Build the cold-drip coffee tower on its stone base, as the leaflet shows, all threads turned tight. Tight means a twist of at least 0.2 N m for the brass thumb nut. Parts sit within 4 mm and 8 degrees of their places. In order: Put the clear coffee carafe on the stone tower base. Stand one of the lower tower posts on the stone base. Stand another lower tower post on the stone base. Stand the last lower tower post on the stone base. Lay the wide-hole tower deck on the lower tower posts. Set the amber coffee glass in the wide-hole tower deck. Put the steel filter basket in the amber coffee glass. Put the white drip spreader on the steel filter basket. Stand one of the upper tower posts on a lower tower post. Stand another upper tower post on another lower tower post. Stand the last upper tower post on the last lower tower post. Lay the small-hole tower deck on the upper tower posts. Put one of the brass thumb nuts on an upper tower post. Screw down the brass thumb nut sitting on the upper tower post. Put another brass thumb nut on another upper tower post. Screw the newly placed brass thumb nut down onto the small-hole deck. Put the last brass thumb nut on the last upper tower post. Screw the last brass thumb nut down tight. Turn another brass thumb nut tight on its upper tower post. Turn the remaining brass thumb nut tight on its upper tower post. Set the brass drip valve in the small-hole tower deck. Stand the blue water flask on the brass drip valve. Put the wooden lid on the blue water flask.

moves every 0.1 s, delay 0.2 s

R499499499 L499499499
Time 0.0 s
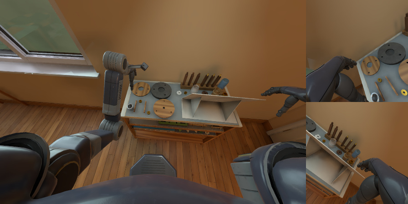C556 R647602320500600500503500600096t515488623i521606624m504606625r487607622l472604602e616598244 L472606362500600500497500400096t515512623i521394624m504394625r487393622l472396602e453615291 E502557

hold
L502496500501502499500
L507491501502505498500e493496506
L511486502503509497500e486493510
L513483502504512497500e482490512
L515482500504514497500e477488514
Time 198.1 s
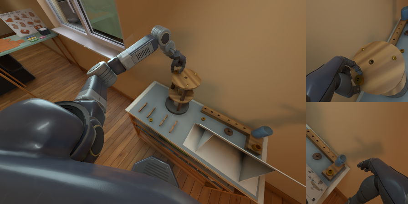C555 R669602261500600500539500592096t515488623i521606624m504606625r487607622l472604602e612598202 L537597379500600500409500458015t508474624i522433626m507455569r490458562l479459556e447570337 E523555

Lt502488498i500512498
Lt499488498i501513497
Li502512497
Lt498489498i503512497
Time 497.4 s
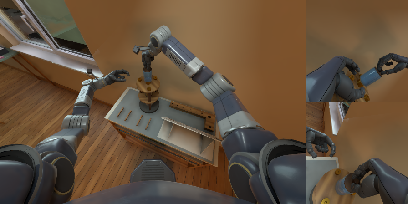C555 R493596388500600500453500588007t515534625i524557626m506557625r490541564l479539558e564570319 L456612383598500482482500402044t514483624i524424625m506424626r490459566l479461559e420602292 E499555

Rr500500501
Rt500501500m500499500
Ri500499500m500499500
Rt500499500i500501500m500501500r500500499
Rt500498500i500502500m500502500
Rt500496500i500504500m500504500
Rt500495500i500505500m500505500
Rt500486500i501515500m500512500r500500501l500500501
Rt500482499i501520499m500514500r500500502
Rt500482499i500519499
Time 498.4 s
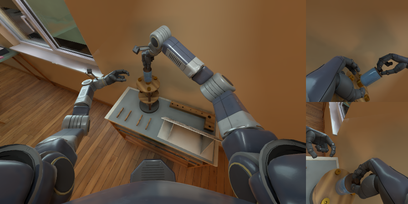C555 R493596388500600500453500588019t515529624i524563626m506563625r490541563l479539558e564570319 L456612383598500482482500402044t514483624i524424625m506424626r490459566l479461559e420602292 E499555

Rt500492499i499513498r500500502l501500501
Rt500501500i499500500m500503500
Rt500505501i500494501m500503500
Rt500505501
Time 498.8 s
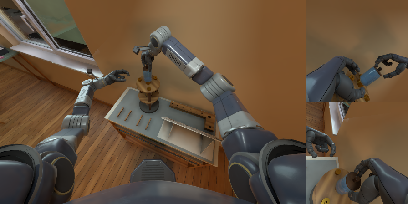C555 R493596388500600500453500588048t515514624i524582624m506573625r490540566l479539559e564570319 L456612383598500482482500402044t514483624i524424625m506424626r490459566l479461559e420602292 E499555

hold
Ri500498500
Rm500499500
R501497498
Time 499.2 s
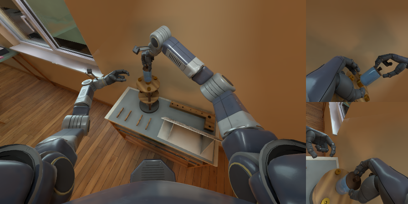C555 R493596388500600500453500588041t515519624i524575625m506576625r490540566l479539559e564570319 L456612383598500482482500402044t514483624i524424625m506424626r490459566l479461559e420602292 E499555

R501486498
R504476495
R514477482
R525483469
